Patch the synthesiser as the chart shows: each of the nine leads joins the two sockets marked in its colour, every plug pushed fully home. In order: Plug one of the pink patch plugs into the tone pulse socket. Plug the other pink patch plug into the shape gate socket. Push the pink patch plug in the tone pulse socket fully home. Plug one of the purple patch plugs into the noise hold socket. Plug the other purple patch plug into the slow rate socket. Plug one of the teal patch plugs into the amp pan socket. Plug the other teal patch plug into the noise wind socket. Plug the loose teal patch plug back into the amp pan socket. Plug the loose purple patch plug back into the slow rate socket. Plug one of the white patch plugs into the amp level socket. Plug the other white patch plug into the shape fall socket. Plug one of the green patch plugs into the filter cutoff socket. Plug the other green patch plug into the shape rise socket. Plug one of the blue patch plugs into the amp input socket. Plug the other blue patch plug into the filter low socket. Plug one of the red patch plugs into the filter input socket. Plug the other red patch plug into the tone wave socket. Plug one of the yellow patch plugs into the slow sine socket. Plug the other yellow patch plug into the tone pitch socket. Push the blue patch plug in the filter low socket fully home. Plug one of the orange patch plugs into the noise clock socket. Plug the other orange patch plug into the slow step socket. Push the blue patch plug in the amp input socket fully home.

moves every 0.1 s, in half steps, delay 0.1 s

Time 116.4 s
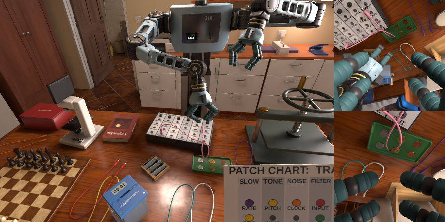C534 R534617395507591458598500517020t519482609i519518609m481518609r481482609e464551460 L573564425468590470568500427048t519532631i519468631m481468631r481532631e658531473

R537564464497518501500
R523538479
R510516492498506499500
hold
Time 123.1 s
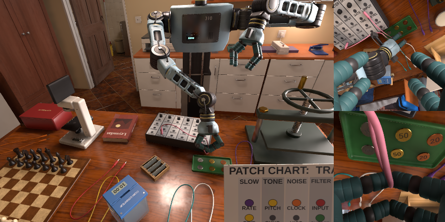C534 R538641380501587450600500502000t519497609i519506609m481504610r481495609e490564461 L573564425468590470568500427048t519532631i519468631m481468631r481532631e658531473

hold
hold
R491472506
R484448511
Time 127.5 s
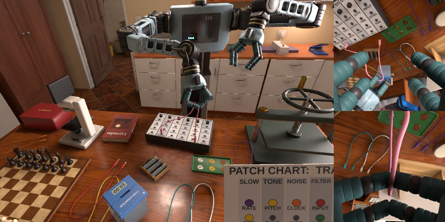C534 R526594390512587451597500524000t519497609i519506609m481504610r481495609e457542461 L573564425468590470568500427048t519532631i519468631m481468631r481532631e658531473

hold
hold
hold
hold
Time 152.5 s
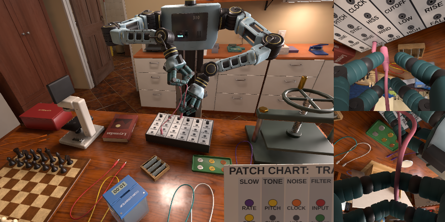C534 R517586422533582453582500558000t519497609i519506609m481504610r481495609e434542488 L519619429446576463558502419011t519513631i519486631m481495633r481508633e621559466

R538568503 L561550524t500484492i500524488m500528482r500474483
R520568503e519526493 L531566515t500496501i500504501m500505498r500493498
R508566503 L514566508i500499503
R501552503 L504554505t500500503i500499503
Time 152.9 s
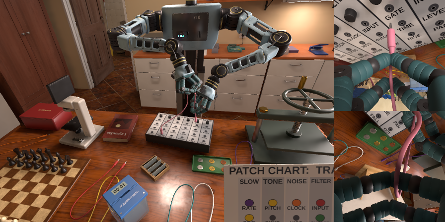C534 R524597421533582453582500558000t519497609i519506609m481504610r481495609e439547485 L531626433447576462558500418000t519507629i519495628m481496633r481506632e630560472

R502536504 L502538504t500496500i500503501
R502520504 L502520504t500494500i500505500
R501508503 Lt500494500i500501500
Lt500495498i500507497m500511495r500489495
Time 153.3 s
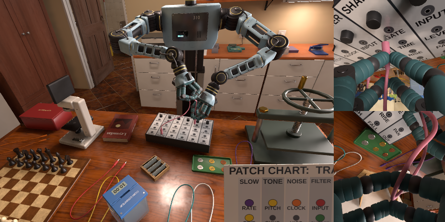C534 R525604421533582453582500558000t519497609i519506609m481504610r481495609e440550484 L532633433447576463558500418000t519506632i519493632m481494633r481506633e629563473

Lt500484491i500525486m500527484r500472484
Lt500499499i500504499m500502498r500498498
Lt500501499i500502499m500501498r500499498
Lm500500498r500500498
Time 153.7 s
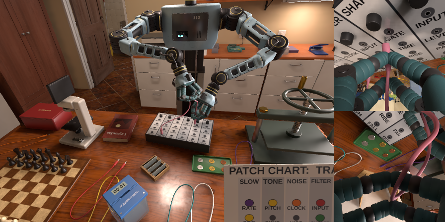C534 R525605421533582453582500558000t519497609i519506609m481504610r481495609e440550485 L532634433448576463558500418000t519504632i519493632m481494633r481505633e629563473

Lt500498498i500505497m500504497r500496497
Lt500496498i500507497m500506497r500494497
Lt500495498i500507497m500507497r500493497
hold
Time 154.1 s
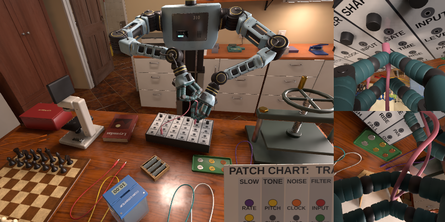C534 R525605421533582453582500558000t519497609i519506609m481504610r481495609e440550485 L532634433448576463558500418000t519506631i519493631m481494632r481506632e629563473

hold
Lt500496498r500494497
Lm500506497
Lt500497498i500506497
hold
Lt500497499r500495498
Lt500497499i500505498m500505498
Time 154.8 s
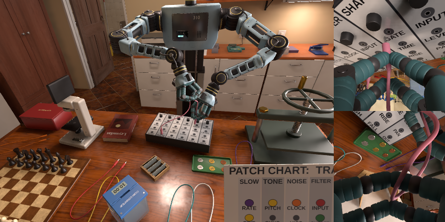C534 R525605421533582453582500558000t519497609i519506609m481504610r481495609e440550485 L532634433448576463558500418000t519506631i519494631m481494631r481506631e629563473

Lt500504500i500498499m500498499r500502499
Lt500517501i500484501m500484501r500516501
Lt500525500i500474500m500474500r500526500
Lt500522500i500476500m500476500r500524500
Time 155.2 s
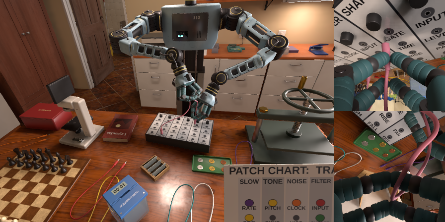C534 R525605421533582453582500558000t519497609i519506609m481504610r481495609e440550485 L532634433448576463558500418005t519512631i519490631m481490631r481510631e629563473

Lm500485499
hold
Lt500501500i500498500r500502500
hold
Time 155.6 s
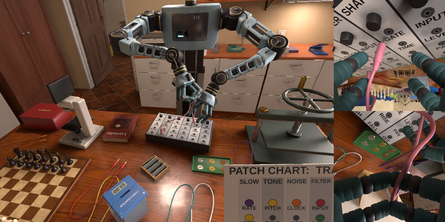C534 R525605421533582453582500558000t519497609i519506609m481504610r481495609e440550485 L532634433448576463558500418050t519533631i519467631m481467631r481533631e629563473

R499496502 L501498503m500501500
R499494502 L502494504t500499500i500501500m500501500
R499480502 L509484508r500499500
R500466504 L516470512
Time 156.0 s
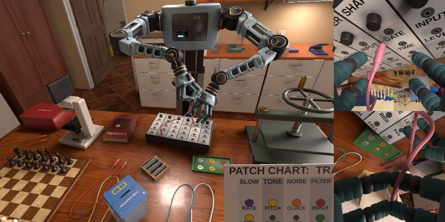C534 R525604421533582453582500558000t519497609i519506609m481504610r481495609e440550485 L532634433448576463558500418050t519533631i519467631m481467631r481533631e629563473

R500452504 L522456518e526470507
R498442503 L524448522
R489438503 L510450518
R475436503 L490456513
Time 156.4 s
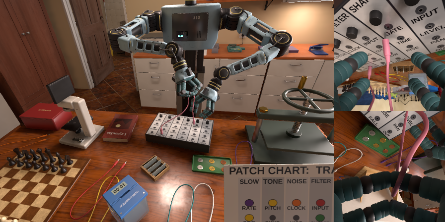C534 R525598422533582453582500558000t519497609i519506609m481504610r481495609e440547484 L535627436448576462558499418049t519532631i519467631m481467631r481533632e634559475

R453438504 L460464504
R437440506 L437470499
R437450506 L432478496
R447460505 L444484496500498500500e453506469
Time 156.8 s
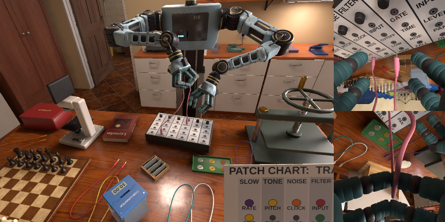C534 R519587422533582453582500558000t519497609i519506609m481504610r481495609e434542487 L531621437448576463558500418049t519532631i519467631m481467631r481532632e632558473

R469474504 L464488497
R486486503
R496494502
hold
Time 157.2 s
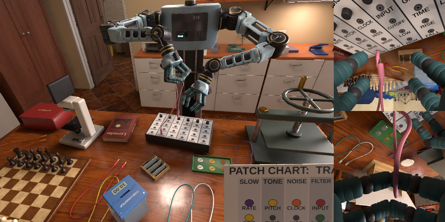C534 R512582422533582453582500558000t519497609i519506609m481504610r481495609e430540490 L523619436448577462558500419049t519532631i519467631m481467631r481532632e626559469

L501500503
hold
hold
hold
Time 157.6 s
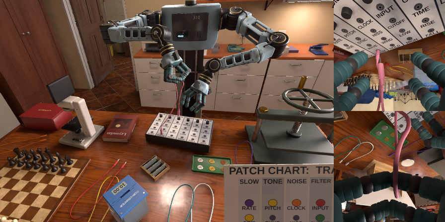C534 R512582422533582453582500558000t519497609i519506609m481504610r481495609e430540491 L523619436448577462558500419049t519532631i519467631m481467631r481532632e626559469

hold
hold
hold
hold
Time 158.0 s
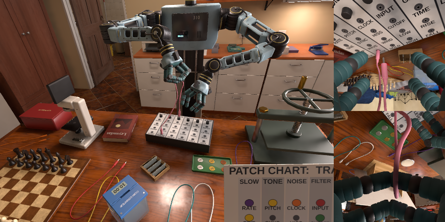C534 R512582422533582453582500558000t519497609i519506609m481504610r481495609e430540491 L523619436448576462558500419049t519532631i519467631m481467631r481532632e626559469

hold
hold
hold
hold
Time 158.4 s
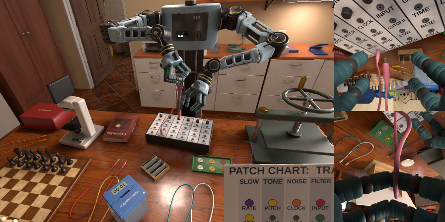C534 R512582422533582453582500558000t519497609i519506609m481504610r481495609e430540491 L523619436448576462558500419049t519532631i519467631m481467631r481532632e626559469

hold
hold
hold
hold
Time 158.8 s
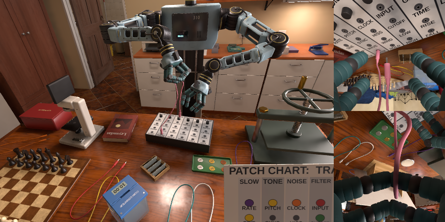C534 R512582422533582453582500558000t519497609i519506609m481504610r481495609e430540491 L523619436448576462558500419049t519532631i519467631m481467631r481532632e626559469

hold
hold
hold
hold
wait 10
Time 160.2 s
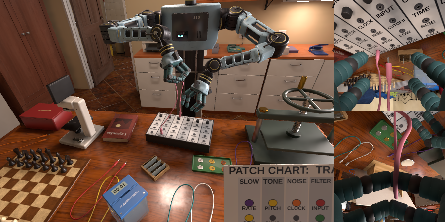C534 R512582422533582453582500558000t519497609i519506609m481504610r481495609e430540491 L523619436448576462558500419049t519532631i519467631m481467631r481532632e626559469

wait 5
L484498488504500505500t500498500i500503500m500503500r500497500
L466498474506500509500t500490500i500511500m500511500r500494500
L456498465506500509500t500493500i500505500m500507500
L453498466503502507500t500495500i500505500m500505500r500494500
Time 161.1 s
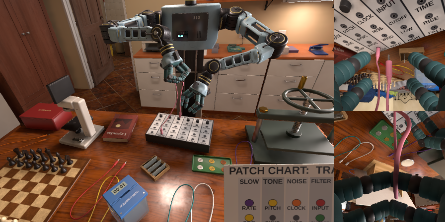C534 R512582422533582453582500558000t519497609i519506609m481504610r481495609e430540491 L520619433446576464558503419038t519527631i519473631m481473631r481529632e624559468

L453498469t500496500i500504500m500504500r500494500
L457498471t500493498i500512497m500511497r500489497
L464498475t500498500i500503500m500503500r500497500
L472498480
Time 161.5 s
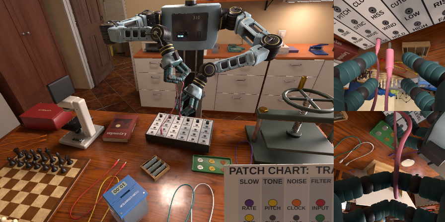C534 R512582422533582453582500558000t519497609i519506609m481504610r481495609e430540491 L513619427444575465558505418024t519520630i519480630m481480630r481521631e617560465

L483498489m500497501r500502501e480494490
hold
hold
L501498503
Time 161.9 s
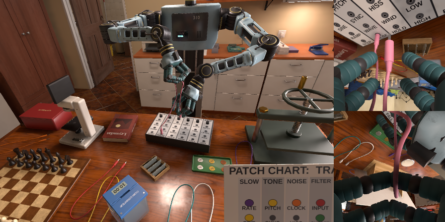C534 R512582422533582453582500558000t519497609i519506609m481504610r481495609e430540491 L509619425444575465558505418027t519522631i519479631m481479631r481522631e613560463

hold
hold
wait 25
L501500503t500495500i500505500m500505500r500494500
L499502502
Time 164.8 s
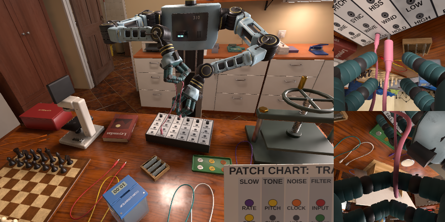C534 R512582422533582453582500558000t519497609i519506609m481504610r481495609e430540491 L510619425444575465558505418027t519522631i519478631m481478631r481522631e613560463

Lt500495500i500506500m500505500
L499502502t500495500i500506500m500505500r500494500
Lt500495500i500505500m500505500r500494500
L501500503t500495500i500506500m500505500r500494500
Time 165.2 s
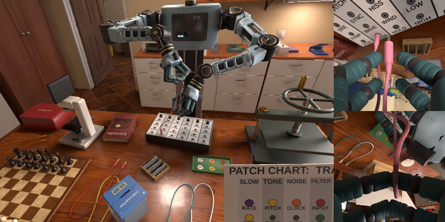C534 R512582422533582453582500558000t519497609i519506609m481504610r481495609e430540491 L509619425444575465558505418013t519515631i519485631m481485631r481514631e612560463

Lt500495500i500506500m500505500r500494500
Lt500499500i500501500m500505500r500494500
Lm500505500r500494500
Lm500505500r500494500
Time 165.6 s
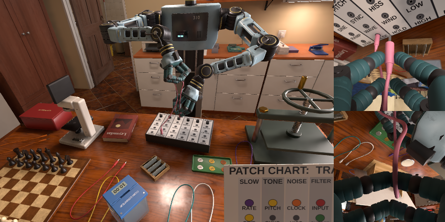C534 R512582422533582453582500558000t519497609i519506609m481504610r481495609e430540491 L509619425444575465558505418009t519512632i519487632m481490631r481507631e612560463

R503500502 L503498502m500505500r500494500
R506504501 L510498506m500506499r500494499
R521514501 L537500516498498499500m500507499
R538528500 L569500526498498496500m500508499
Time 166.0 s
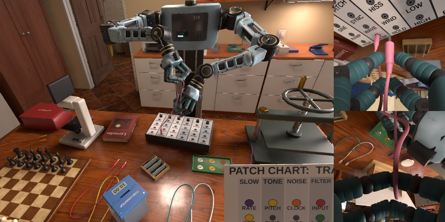C534 R512583422533582453582500558000t519497609i519506609m481504610r481495609e430540490 L510619425444575465558505418009t519512632i519487632m481492632r481505633e613560463

R555540499 L596502536496498495500t500489495i500517492m500518491r500481490
R562550498e544518471 L608506539497498493500t500478489i500532481m500532478r500467477e589482543
R554558500 L590526533t500472482i500541469m500541464r500458463e566492538
R539566501 L562548525t500473483i500539470m500540465e540504530
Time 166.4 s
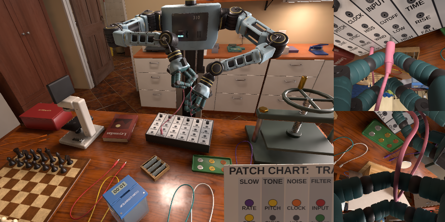C534 R521589421533582453582500558000t519497609i519506609m481504610r481495609e435543486 L526620431446576463559502419004t519510630i519489631m481495632r481504632e625559468

R521570504 L533562516499500497500t500474484i500539470m500539466e514520518
R508564503 L515566509r500459464e498526511
R502552504 L506554506t500480489i500534477m500533474r500464472e492522505
R501536503 L502538504t500485493i500526485m500526483r500471481
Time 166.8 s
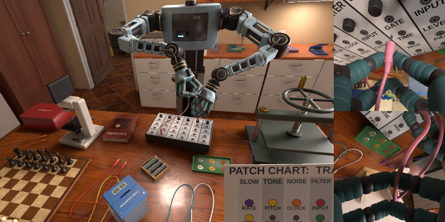C534 R525601421533582453582500558000t519497609i519506609m481504610r481495609e440547484 L532630433448576462559501419003t519509630i519489631m481495632r481504632e630561473

L502520504t500489495i500521489m500521487r500477486
hold
hold
hold
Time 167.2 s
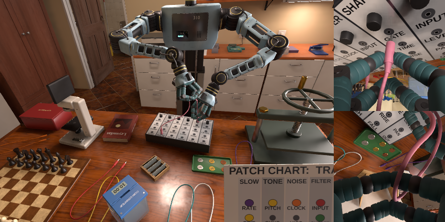C534 R525604421533582453582500558000t519497609i519506609m481504610r481495609e440550485 L532634433448576462559501419004t519510630i519489631m481494632r481504632e629563473

hold
hold
L499498502
L497498501
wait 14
L500500500508492503500
L501500498515484502500
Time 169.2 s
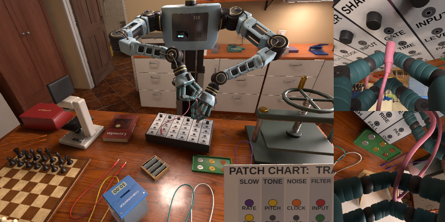C534 R525604421533582453582500558000t519497609i519506609m481504610r481495609e440550485 L532634433448576462559501419004t519510630i519489631m481494632r481504632e629563473

L499500497518480502500
L498500499515482502500
hold
hold
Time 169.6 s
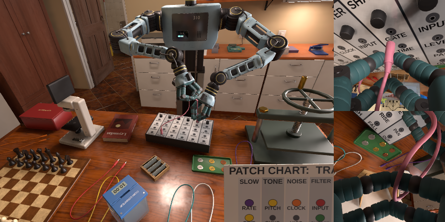C534 R525604421533582453582500558000t519497609i519506609m481504610r481495609e440550485 L532634432450579464567509426004t519510630i519489631m481494632r481504632e628564472

hold
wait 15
R501502503 L498500499501500498500
R501504503 L497504498502500497500
R499506502 L497506498
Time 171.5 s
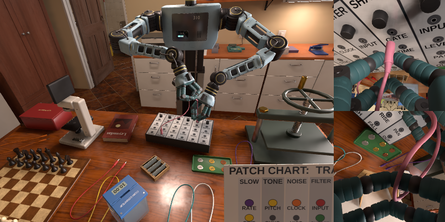C534 R525604421533582453582500558000t519497609i519506609m481504610r481495609e440550485 L532634432450579465568510427004t519510630i519489631m481494632r481504632e628564472

R499506502 L498506499
R498508503 L499508502
R500510504 L499510502
R501514503 L499514502
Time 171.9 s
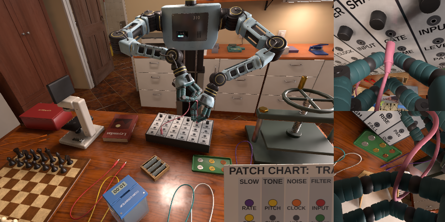C534 R525606421533582453582500558000t519497609i519506609m481504610r481495609e441550485 L531635432452580465568509427004t519510630i519489631m481494632r481504632e627564472

R501516503 L499516502
R499516502 L501520503
R499514502 L502522501t500486494i500525486m500526484r500473483
L502522501t500483492i500529483m500529481r500469479
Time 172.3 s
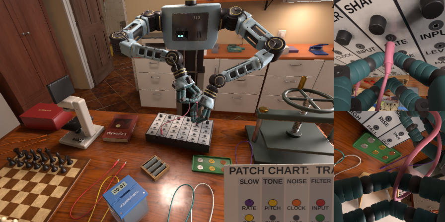C534 R525608422533582453582500558000t519497609i519506609m481504610r481495609e441552485 L531638432451580465568510427004t518510630i519489631m481494632r481504632e626565472

L502522501t500480490i500532479m500533477r500466475
L502518501t501479488i500535476m500536473r500463471
L505514503t501479487i500537472m500538468r500460466
Lt501482488i500532475m500540467r500459465
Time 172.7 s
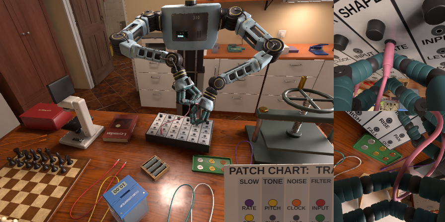C534 R524610421533582453582500558000t519497609i519506609m481504610r481495609e441552485 L530640431451580465568510427000t518503627i519496628m481494632r481504632e625567472

Li500533473r500459464
Lm500540467
hold
hold
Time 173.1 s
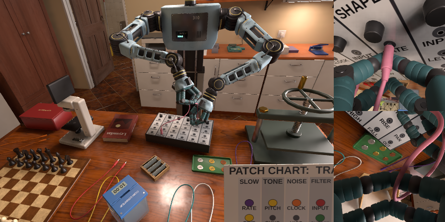C534 R524609421533582453582500558000t519497609i519506609m481504610r481495609e441552485 L530641431451580465568510427000t517503627i519494630m481494632r481503632e625567472

hold
R507498504
hold
hold
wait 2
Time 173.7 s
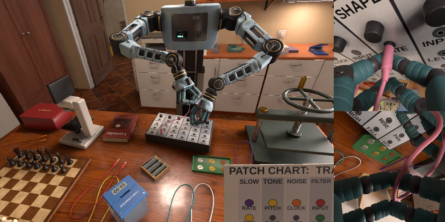C534 R525609421533582453582500558000t519497609i519506609m481504610r481495609e441552485 L530641431451580465568510427000t517503627i519494630m481494632r481503632e625567472

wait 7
L511492509t501486492i500529479m500531476r500468474
L511480509t501499500i500511495m500512493r500490493e506484494
L511470509t501511503i500493500m500493499r500510499e509478494
L508466510t501517503i500487501m500486500r500516500
L508474510497508498500t501515502i500487500r500514500
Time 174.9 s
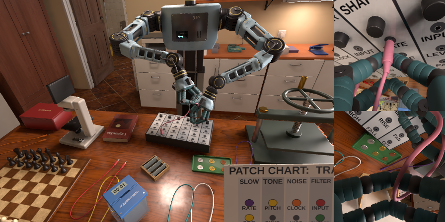C534 R525609421533582453582500558000t519497609i519506609m481504610r481495609e441552485 L531638431451580465568510427004t518509629i519490631m481492631r481508631e625566472

L504484509490514496500t500508501i500490500
L502492508485520493500i500496500
L499494509485520493500i500499500
L500496507489516495500i500501500
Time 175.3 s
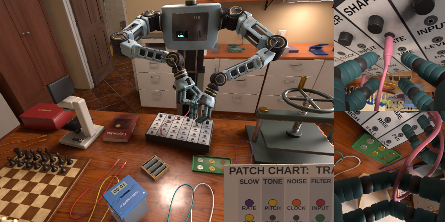C534 R525609422533582453582500558000t519497609i519506609m481504610r481495609e441552485 L532635433450579464562504422025t518521631i519479631m481480631r481519631e627564472

Lt500499500
hold
hold
hold
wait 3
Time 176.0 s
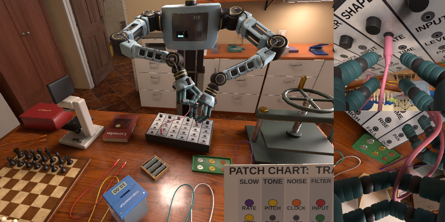C534 R525609422533582453582500558000t519497609i519506609m481504610r481495609e441552485 L532635433450579464558500419024t518520631i519480631m481480631r481520631e628563472

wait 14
Li500501500m500502500r500498500
L501496503497500501500t500496500i500505500m500506500r500494500
L501496503495498504500
Lt500496500i500505500m500506500r500494500
Lt500496500i500505500m500506500r500494500
Lt500496500i500505500m500506500r500494500
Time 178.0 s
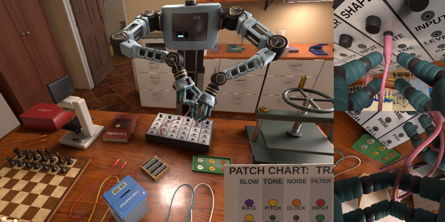C534 R525609422533582453582500558000t519497609i519506609m481504610r481495609e441552485 L532635433449577462559500419014t518515631i519485631m481486631r481514631e629564473

L499498502t500496500i500505500m500506500r500494500
Lt500496501i500505500m500506500r500494500
Lt500496501i500500499m500505500r500495500
L497498501t500495500i500499500
